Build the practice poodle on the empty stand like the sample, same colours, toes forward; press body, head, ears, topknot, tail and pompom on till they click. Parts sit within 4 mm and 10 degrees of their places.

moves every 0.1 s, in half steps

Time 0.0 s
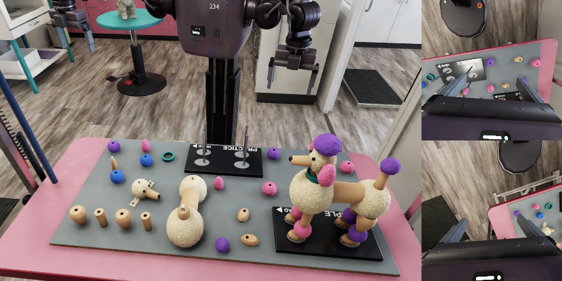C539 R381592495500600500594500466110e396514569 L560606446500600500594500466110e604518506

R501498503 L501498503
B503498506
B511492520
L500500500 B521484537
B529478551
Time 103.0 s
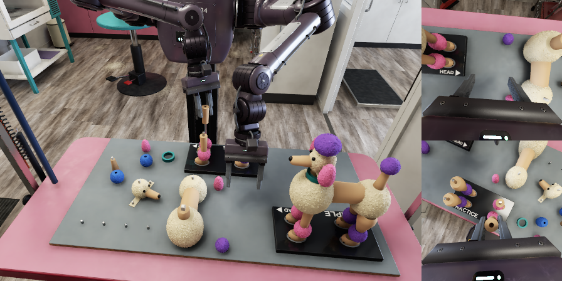C539 R495628442514594470409500458024e416540466 L522647383497594466400501510072e570552457

R495594507
R497588508
R495564507e512528489
R494546505503500502514
R494546505505500503500
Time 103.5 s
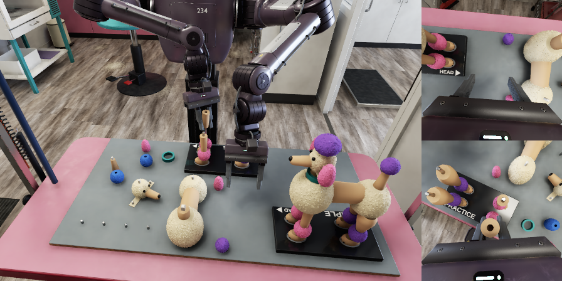C539 R495642443514594470409500458021e418547463 L522647383497594466400500510072e570553457

hold
hold
hold
hold
hold
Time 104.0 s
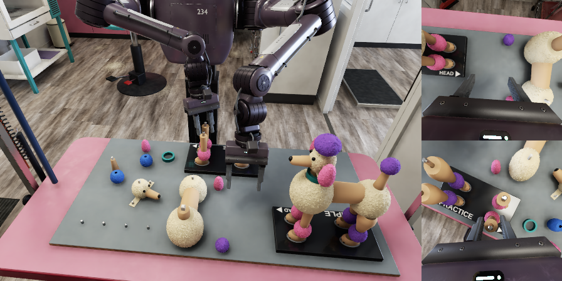C539 R495646443513595472409500458036e419548462 L522647382497594466400500510072e571552457

hold
hold
hold
hold
hold
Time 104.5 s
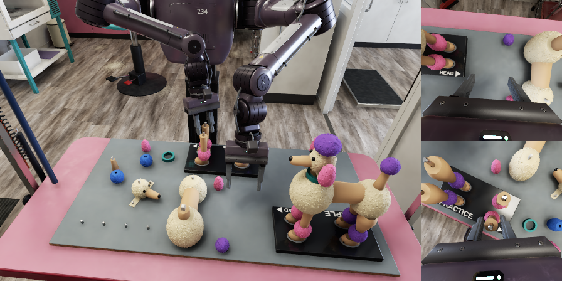C539 R495646443513595472409500458036e419548462 L522647382497594466400500510072e571552457

hold
hold
R497500501
hold
hold
R495468507 L471494499
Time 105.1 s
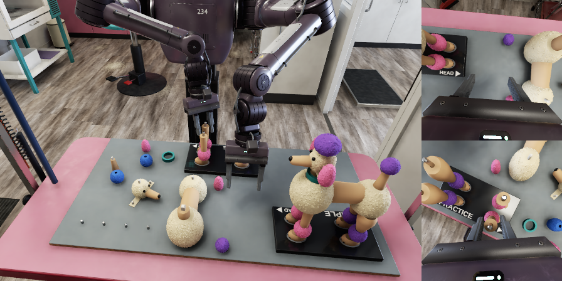C539 R494645443512595472409500458036e419548462 L522647382497594466400500510072e571552457

R487446515500500500531 L439490497
R454478531 L408486492
R422528543502500501500 L389486489
R399560527 L381486488
R401572507503500499500 L386486489
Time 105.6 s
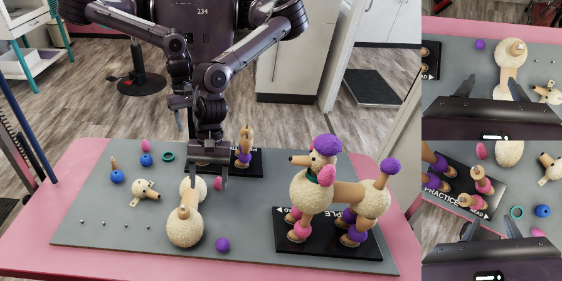C539 R477648449512596473409500458058e405548466 L494644379497594466400501510072e551554451

R410572482504500501500e428536520 L412488493
R422566465e443532519 L442490496e437504500
R442550460 L476494500
R462534467 L496496502
R482518480
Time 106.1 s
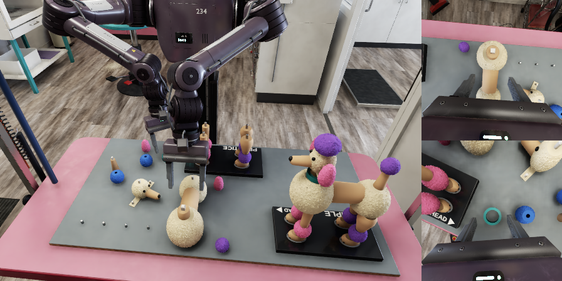C539 R459663440512596475409500458067e390556471 L483642378497594466400501510072e537554450

hold
hold
hold
hold
hold
R504498501502500501500 L504498501
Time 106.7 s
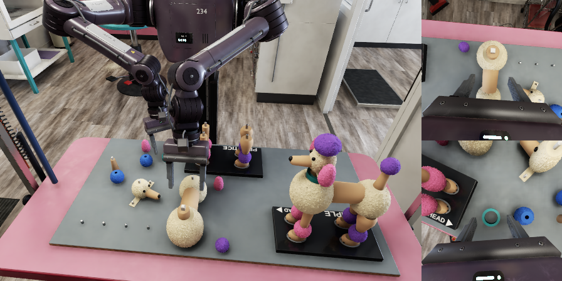C539 R459663440512596475409500458067e389557471 L483642378497594466400501510072e537554450

hold
R503498502
hold
L502498504
L502502504
L503524502
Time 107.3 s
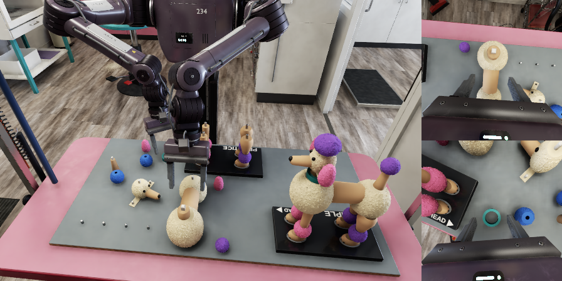C539 R460663440511596476409500458067e390557470 L483643378497594466400501510072e537554450

L503552502
L503564502
L501564503
L501562503
L502560504
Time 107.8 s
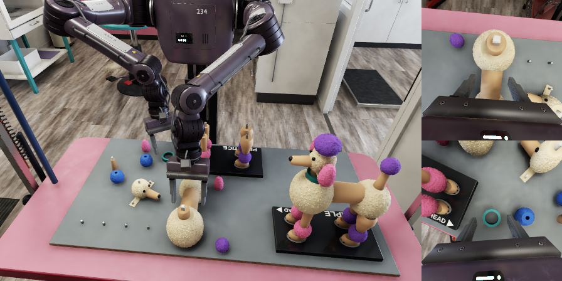C539 R460663440511596476409500458067e390557470 L483659378497594466400501510072e535564449

L502544504
L501524503
L502508501
hold
L502498504
L502498504500500500464
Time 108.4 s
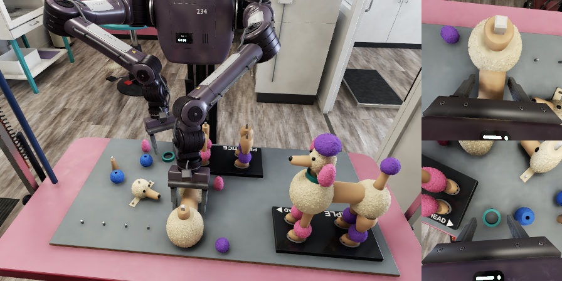C539 R460663440511596476409500458067e390557470 L483666378497594466400501510072e534569449

hold
hold
hold
hold
hold
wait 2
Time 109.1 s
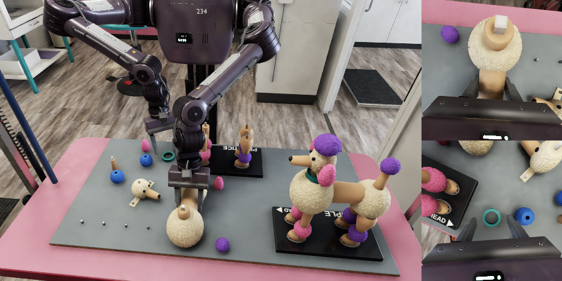C539 R460663440511596476409500458067e390557470 L483666378497594466400501510051e534569449

L502468504
L503436507500502500500
L512408521499512502500
L522394542499524502500e566422510
L529388557500534500500
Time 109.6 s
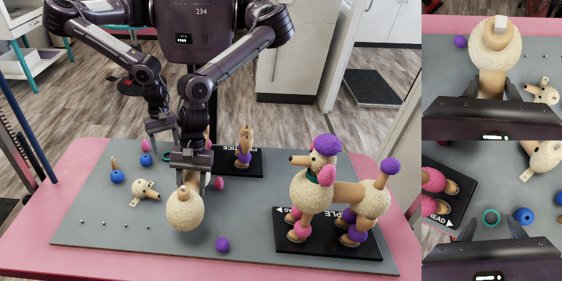C539 R460663440512596476409500458067e390557470 L486649382494594466402500519051e545555450

L534392567500540500500
L536398574500544500500
L537408579502548501500
L542432590502554501500
L548456599500560500500e591478558
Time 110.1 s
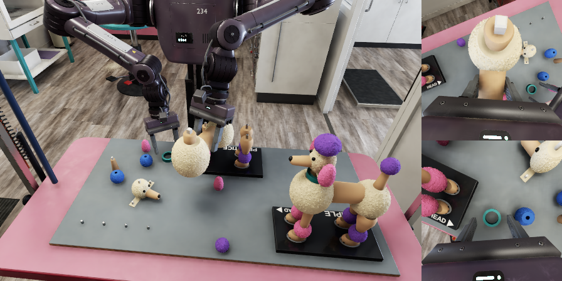C539 R460663440511596476409500458067e390557470 L496624403479594472420500560051e571539462

L551474606501564498500e589490562
L553482610501564498500e585502564
L553486610502564501500e580510567
L553488610502566501500
L553490610501564498500
